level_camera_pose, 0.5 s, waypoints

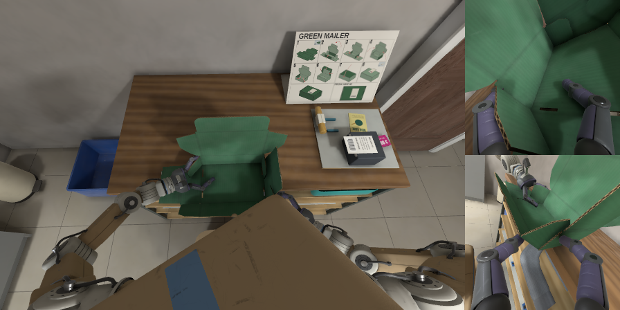R 149 759 156, -79 24 56, 45 -41 80, 59, tips 0 -39 146, 0 37 147. L -93 778 297, 86 22 46, 32 47 -82, 81, tips 0 41 145, 0 -56 145. Base. Camera 810, 0 91 42, 100 0 0
R537690289421524556545459580059t500500500i500500500 L477695324586522546532547418081t500500500i500500500 B500500500

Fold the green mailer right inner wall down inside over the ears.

R535679296413517546523431568056i500499500 L477699324585525547530550419082t500509500i500508502
